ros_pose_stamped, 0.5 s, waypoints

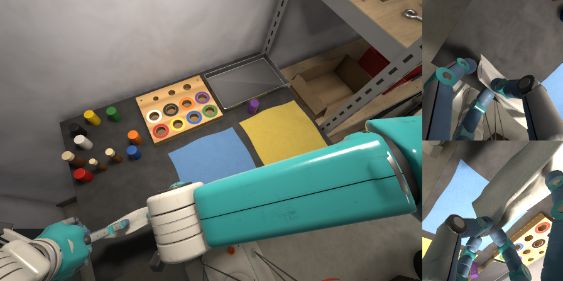R 406 58 192, 21 -1 -98, 97 -7 21, 0, tips 0 -9 121, 75 0 122, 0 5 120, -28 0 126. L 425 261 191, 20 -2 -98, 98 -8 20, 0, tips 0 6 120, 33 0 128, 0 -7 119, -76 0 122. Base. Camera 342 43 642, 35 -20 -91, -42 -91 4
right_pose: {position: {x: 0.4059, y: 0.0578, z: 0.1922}, orientation: {x: 0.729, y: 0.676, z: 0.075, w: 0.075}}
right_gripper: {position: 0.0003}
right_thumb: {thumb_x: 0.0000, thumb_y: -0.0091, thumb_z: 0.1212}
right_index: {index_x: 0.0747, index_y: 0.0000, index_z: 0.1215}
right_middle: {middle_x: 0.0000, middle_y: 0.0046, middle_z: 0.1195}
right_ring: {ring_x: -0.0282, ring_y: 0.0000, ring_z: 0.1261}
left_pose: {position: {x: 0.4253, y: 0.2609, z: 0.1905}, orientation: {x: 0.732, y: 0.674, z: 0.068, w: 0.075}}
left_gripper: {position: 0.0000}
left_thumb: {thumb_x: 0.0000, thumb_y: 0.0062, thumb_z: 0.1200}
left_index: {index_x: 0.0333, index_y: 0.0000, index_z: 0.1278}
left_middle: {middle_x: 0.0000, middle_y: -0.0065, middle_z: 0.1191}
left_ring: {ring_x: -0.0757, ring_y: 0.0000, ring_z: 0.1219}
base: {forward: 0.0000, left: 0.0000, turn_left: 0.000}

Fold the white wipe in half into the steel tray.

right_pose: {position: {x: 0.4068, y: 0.0565, z: 0.1919}, orientation: {x: 0.732, y: 0.673, z: 0.075, w: 0.075}}
right_gripper: {position: 0.0000}
right_thumb: {thumb_x: 0.0000, thumb_y: -0.0016, thumb_z: 0.1170}
right_index: {index_x: 0.0748, index_y: 0.0000, index_z: 0.1214}
right_middle: {middle_x: 0.0000, middle_y: -0.0037, middle_z: 0.1140}
right_ring: {ring_x: -0.0251, ring_y: 0.0000, ring_z: 0.1245}
left_pose: {position: {x: 0.4266, y: 0.2601, z: 0.1902}, orientation: {x: 0.732, y: 0.674, z: 0.067, w: 0.075}}
left_gripper: {position: 0.0001}
left_thumb: {thumb_x: 0.0000, thumb_y: -0.0017, thumb_z: 0.1160}
left_index: {index_x: 0.0278, index_y: 0.0000, index_z: 0.1262}
left_middle: {middle_x: 0.0000, middle_y: 0.0042, middle_z: 0.1125}
left_ring: {ring_x: -0.0754, ring_y: 0.0000, ring_z: 0.1214}
base: {forward: 0.0026, left: 0.0093, turn_left: -0.224}
